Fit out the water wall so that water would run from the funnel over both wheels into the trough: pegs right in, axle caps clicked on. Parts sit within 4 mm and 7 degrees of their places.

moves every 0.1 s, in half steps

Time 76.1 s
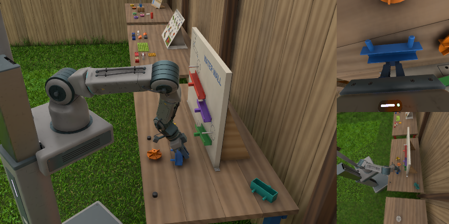C532 R529736536550586500500500600013e501610491

R490476501500456500500e487470468
R486486502500444500500e488478464
R484496502500436500500e488486462
R484500502500432500500e487490458
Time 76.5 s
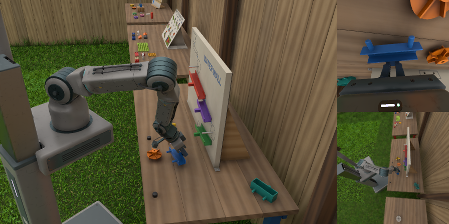C532 R527733537547586518464500593013e498604484

R482500502500432500500e485494456
R480500500500434500500e485496458
R480500500500432500500e486498462
R478500500500432500500e486502460
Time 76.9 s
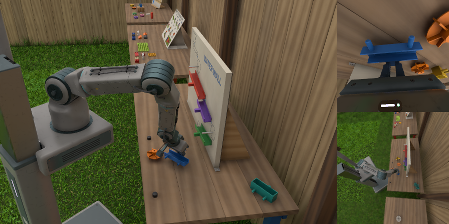C532 R522733537530587540420500560013e495603475

R478500500500432500500e488506464
R478500498500434500500e488512464
R478500496500434500500e490516467
R478504498500436500500e493524471
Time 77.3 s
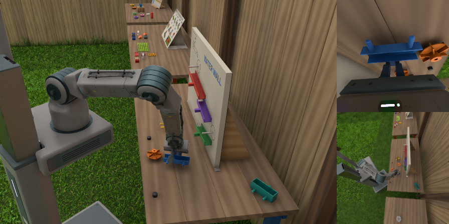C532 R517733536508586550401500515013e493606468

R480508498500444500500
R484522496498458500500
R490528497500474500500
R496528500500488500500
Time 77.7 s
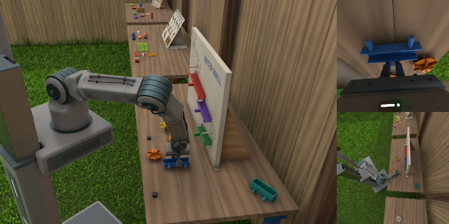C532 R514738536494586550401500487013e493612465

R500522500500496500500
R500514502
R500506500
hold
hold
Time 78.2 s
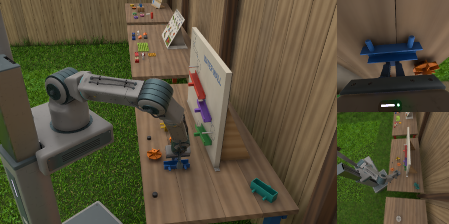C532 R514741536493587550401500486013e494615465

R500500500500500500521
hold
hold
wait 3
R500498500
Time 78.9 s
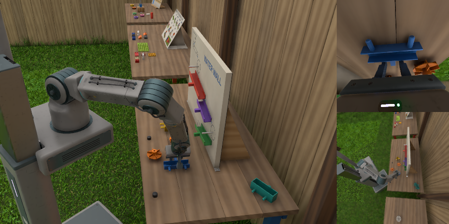C532 R514741536493587550401500486034e494615465

R500490498
R501476494498500500500
R505458492494500499510
R515438496484500498500
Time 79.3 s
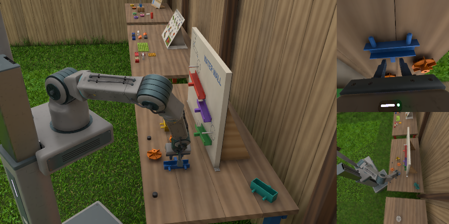C532 R515736535494587548401500486044e493610466

R524424499474500497500
R536414504462500496500
R543408509452500495500
R545410513448500494500
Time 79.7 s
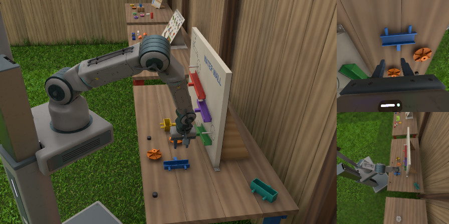C532 R522718535496597524401500486044e492584491

R537424512446500494500
R513464508443500492500
R489508507441500491500
R465550506440500493500
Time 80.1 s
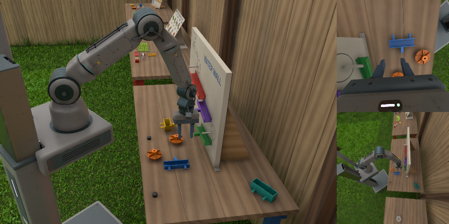C532 R525710537502599484401500486044e484574529

R449574502440500493500
R450576500447500492500
R458562499455500493500
R472540497470500497500
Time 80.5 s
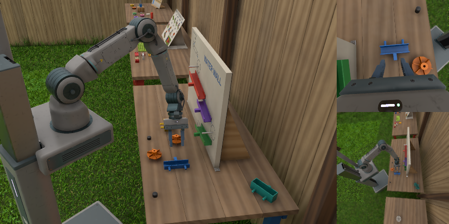C532 R516723537507586449401500487044e477591562

R486522498484500498500
hold
hold
hold
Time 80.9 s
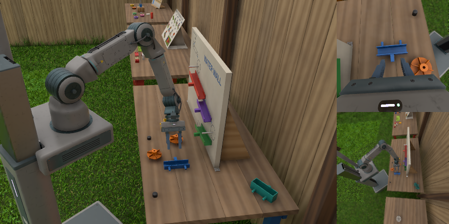C532 R514726537508582443401500487044e475596567

hold
hold
R500504498
R501510494
R503522488
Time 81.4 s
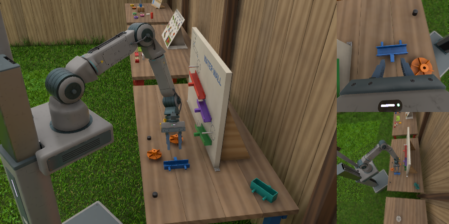C532 R514727537508582443401500487044e475597567

R506534483498500500500
R506544481
R506546483
R504540486
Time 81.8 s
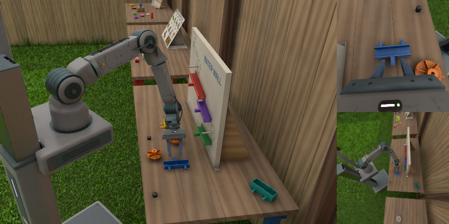C532 R515736533507581442401500487044e478605567

R501530490
R501516494
R500508496
hold
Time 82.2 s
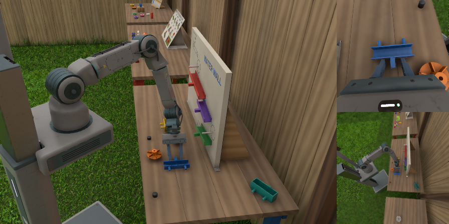C532 R516740531508581442401500487044e479609568

hold
R500498502500500500460
R500498500500500500460
R500500500500500500465
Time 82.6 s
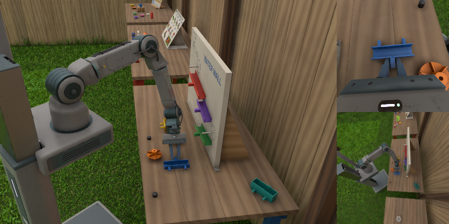C532 R516740532508581442401500487013e479609568

hold
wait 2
R500496500
R500488502
R497472506500496500500
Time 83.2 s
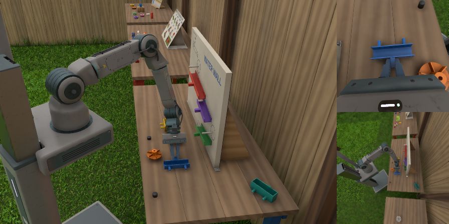C532 R516739532508581442401500487013e479608567

R494454513500494500500
R488434531500488498500
R483424546500482498500
R477418562500474498500
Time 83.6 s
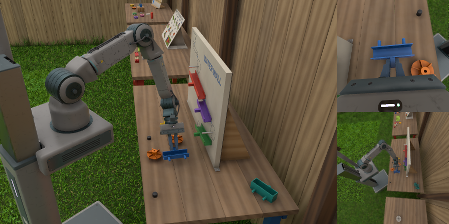C532 R514726538514582444402501478013e472596570

R474418572500472498500
R471418575500470498500
R472418573500470498500
R474418574500470498500
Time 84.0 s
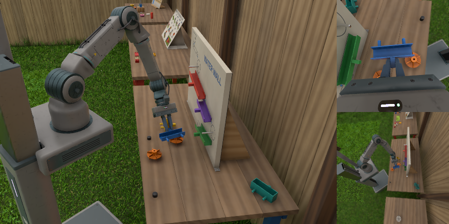C532 R508709553527582449410503457013e456580574

R473418576502470498500
R473420576502470498500
R471420575500470498500
R471418575500470498500
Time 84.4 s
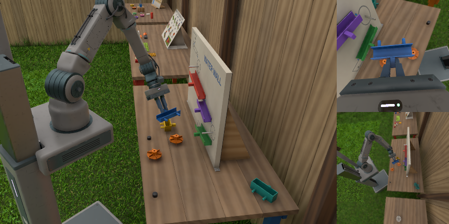C532 R502691570538582457422504438013e443566571

R473418576502472498500
R473418576502472498500
R473418576502470498500
R471418577502470498500
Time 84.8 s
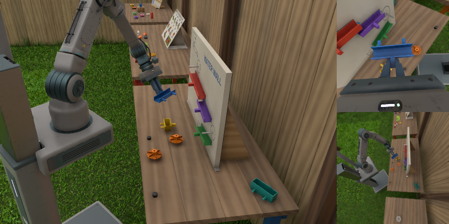C532 R497676584546582466435506425013e433555564

R471418577502470498500
R471418577502470498500
R473418577502470498500
R475420576504470500500
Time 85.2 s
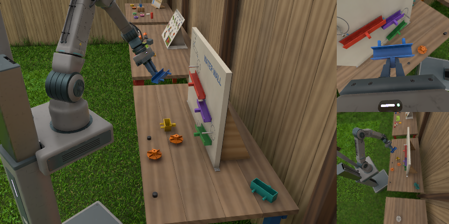C532 R490656603554582480455508411013e427548557

R481424578504470500500
R499438580504468498500
R521454585504466498500
R547472588502464498500
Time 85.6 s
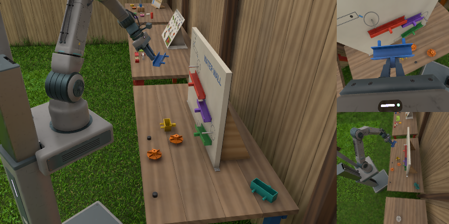C532 R489643620557582496478510403013e426546554

R567484588504464498500
R575490589504464498500
R577494585504466498500
R579500571504472498500
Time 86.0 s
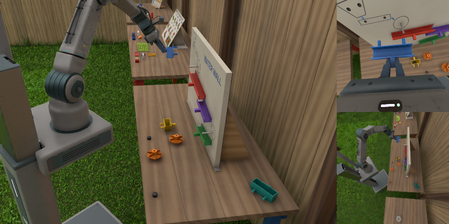C532 R504640639556582511503512401013e436553560

R578506555504478498500
R571512534504488498500
R558514519
R535510508
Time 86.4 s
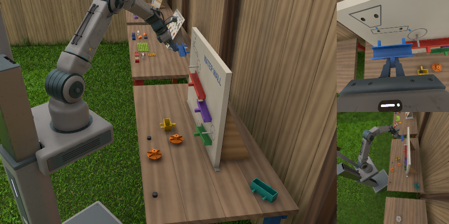C532 R518642647555581519513514402013e446561564

R518506502500498500500
hold
hold
R500500500
hold
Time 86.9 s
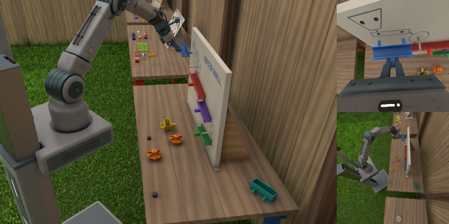C532 R521643648555581519514514402013e448562564

hold
R504500500
R508500501500502500500
R514500504
R519500506498502500500
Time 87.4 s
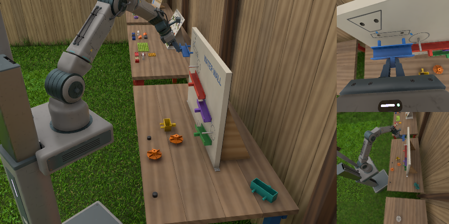C532 R522643648555581519513514402013e449564565

R522502504
R522500504500500498500
R520500502
R516498502
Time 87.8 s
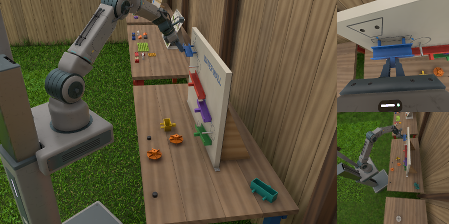C532 R527643649556581518513513402013e451567566

R512500501
R508498501
hold
hold
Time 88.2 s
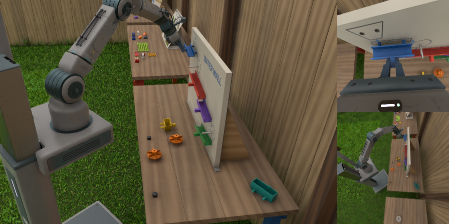C532 R528643649556581518513513402013e453568566

R504498500
R508498501
R516498502
R522498502
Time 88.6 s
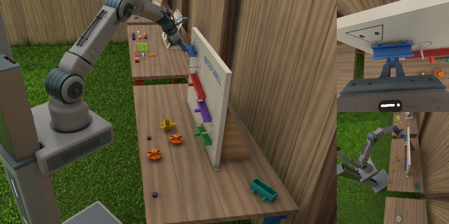C532 R530643650556581518513513402013e454569567

R520498502
R512498501
hold
hold
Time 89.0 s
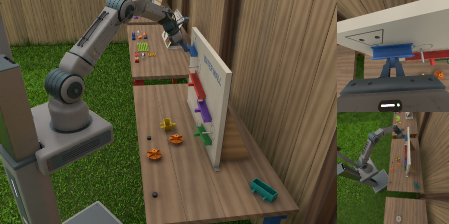C532 R532643650555581518513513402013e455570567

R504498500500500498523
hold
hold
hold
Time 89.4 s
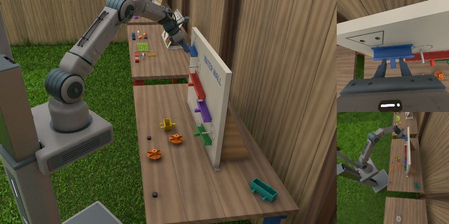C532 R533643650556581518513513402036e455570567

hold
hold
R496500500
R490500499
R472500495500502502500
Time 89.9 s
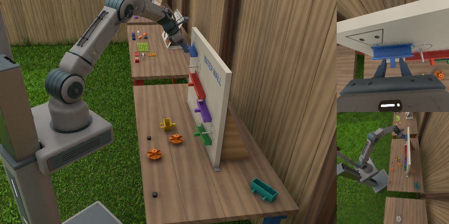C532 R532643650556581518513513402036e454570567

R455502487504504502522
R445510472510508503500
R447524452515516508500
R457540435525524513500
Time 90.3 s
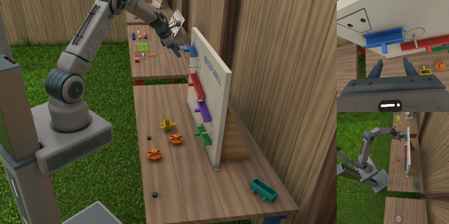C532 R520647642554581521504522403058e448561563

R467554420530532517500
R472560412534536520500
R474562411534536522500
R474564411532538522500
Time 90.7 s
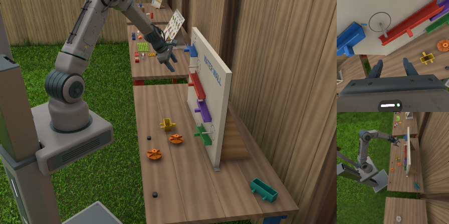C532 R515658626549583527479542412058e443553556

R474564409532538524500
R472564410529538525500
R476562409529538525500
R476562409527538525500
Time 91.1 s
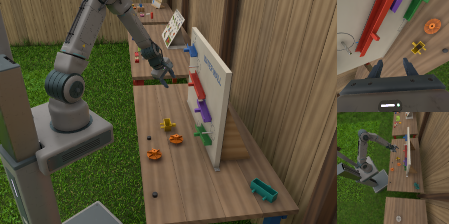C532 R509673604542584534445554436058e441551555

R474564409525538527500e541504472
R474564411525536527500
R476562409525538527500
R474562409523538529500
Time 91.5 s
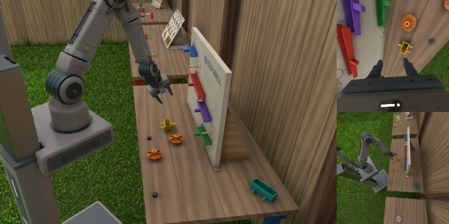C532 R503686585536585539420549466058e451553549

R474564409521538530500
R474564409519538530500
R474564409519538530500
R474564411519538530500
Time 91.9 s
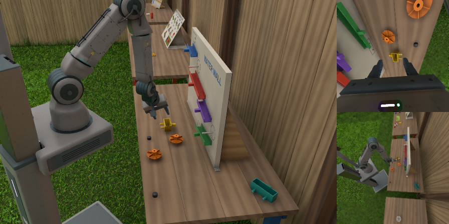C532 R498698568529586542407535493058e467560539

R476564409517538532500
R476564409515538532500
R476562411513538530500
R478554423511532525500
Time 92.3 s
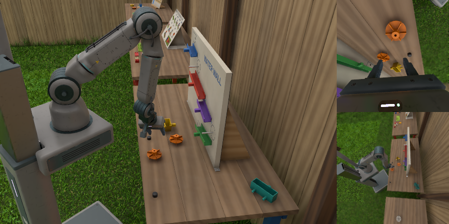C532 R493712549522587544404512524058e484572522

R483542438508526521500
R489526458504518515500
R494514479501508508500
R497506494500502502500
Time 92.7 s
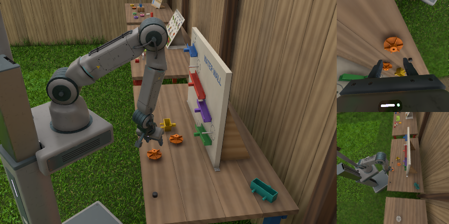C532 R490718539518587545407500538058e490579511

hold
R500500500500500500500
hold
hold
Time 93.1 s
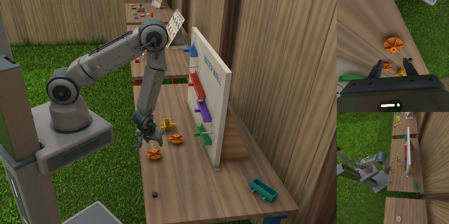C532 R490718539518587545407500538058e490579511

hold
R500502502
R500510502
R497524506
R497536508
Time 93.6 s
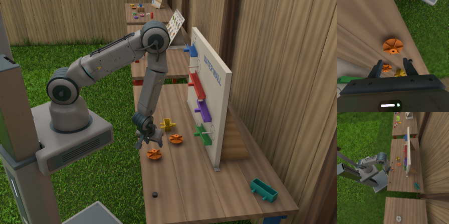C532 R489722540518587545407500538058e492582512

R499544510
R503546510
R503540508
R503528506
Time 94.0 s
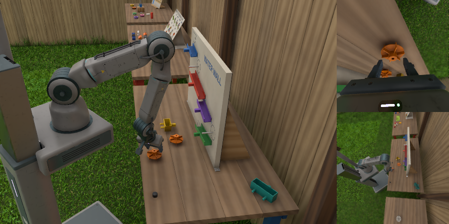C532 R490731542518587545407500538058e496591516

R502516502
R502508502
hold
hold
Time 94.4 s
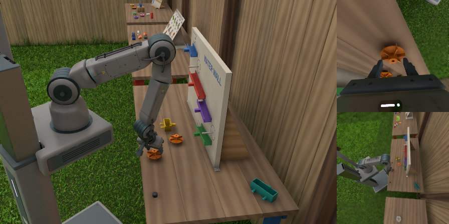C532 R490732542518587545407500538058e497594517

R498498500500500502460
R498500500500500502460
R500500500500500500460
R500500500500500500490
R500500500500500500490
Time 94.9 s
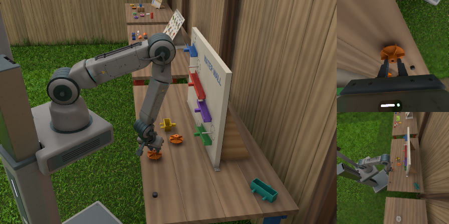C532 R490732542518588545407499538023e497594517

R500500500500500500490
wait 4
R500496500
R500490500
R502476498500498496500
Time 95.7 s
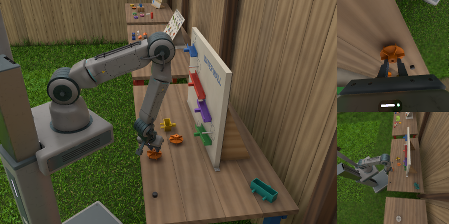C532 R490731542518588545407499538023e497593516

R506466499499492492500
R512462499498484484500
R518466500497476475500
R524474499496470467500
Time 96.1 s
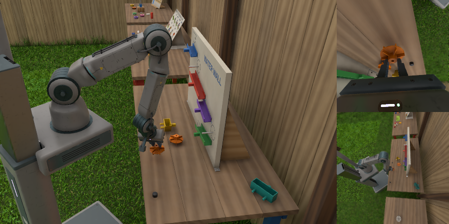C532 R493723542524585546404514524023e493586519

R528482497492466463500
R530484497490464461500
R530486499487464458500
R530486497485466456500
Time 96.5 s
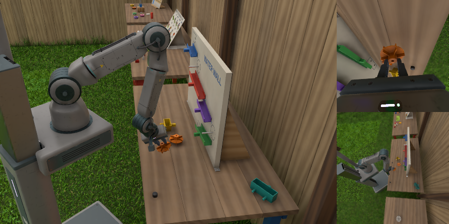C532 R500720541536580548410542497023e492586526

R530486497483468456500
R533484496479470457500
R531484495475470457500
R531484495473470457500
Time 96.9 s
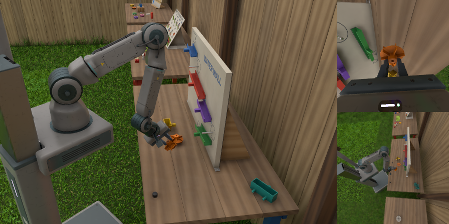C532 R506717541548575546428563472023e490588537

R531484495470472458500
R531484495468474458500
R529484495464476458500
R529486493462476460500
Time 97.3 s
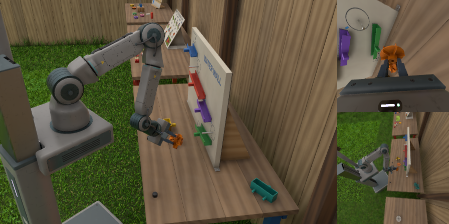C532 R512714540561568540457571444023e486592549

R531484493460478461500
R531484493456478463500
R529484493454480465500
R529484493451482466500e458526566
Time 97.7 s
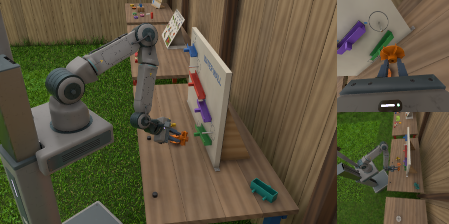C532 R519710538574560530491553416023e479597563

R529484493449484466500e457530564
R527486493447484470500
R527486493447486474500
R523486493452490479500
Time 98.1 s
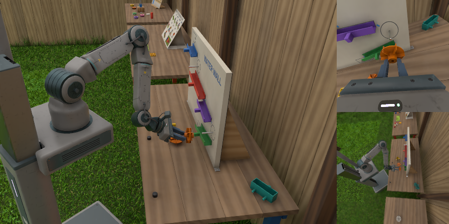C532 R526706537583552518510518402023e469603576

R519488494460492481500
R513494495473494489500
R506498497487498494500
hold
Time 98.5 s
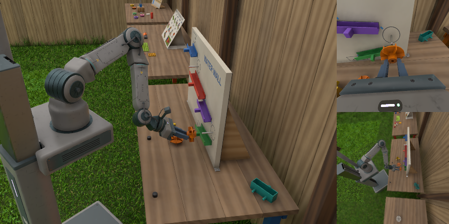C532 R528705536586549512514500401023e462608583

hold
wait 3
R502498500
R508498501
R516498502
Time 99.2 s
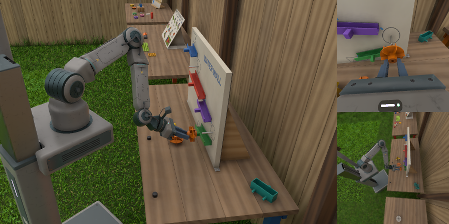C532 R529705536587548512513500401023e462608583

R524498503500498502500
R526498505e511488489
R524498503e509494491
R520500502e507494495
